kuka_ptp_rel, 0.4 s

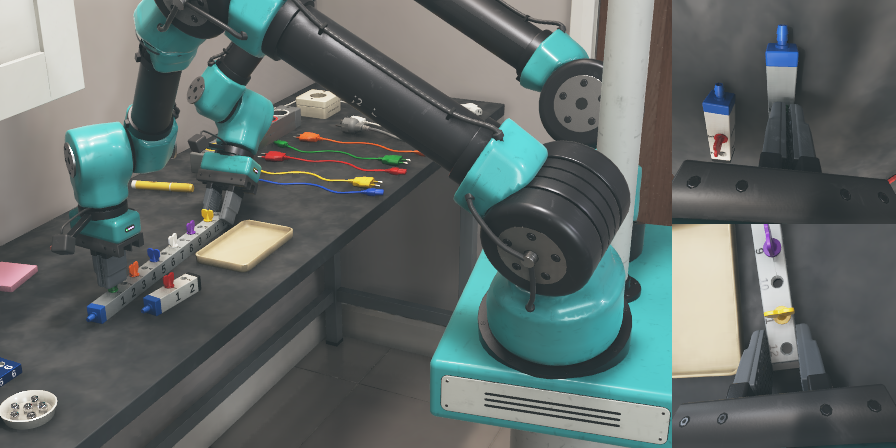R joints 10 53 90 30 41 62, 638 -233 24, 5 63 -78, 100 -9 0, 25. L joints -15 57 95 -33 37 119, 669 76 51, 0 0 -100, 97 -25 0, 2. Camera -85 1251 714, 30 -87 -40, -95 -31 -3

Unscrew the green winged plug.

R: GRIP(0.0)
L: PTP_REL {A1 -0.11, A2 0.16, A3 -0.41, A4 0.32, A5 0.64, A6 40.69}
L: GRIP(0.3)
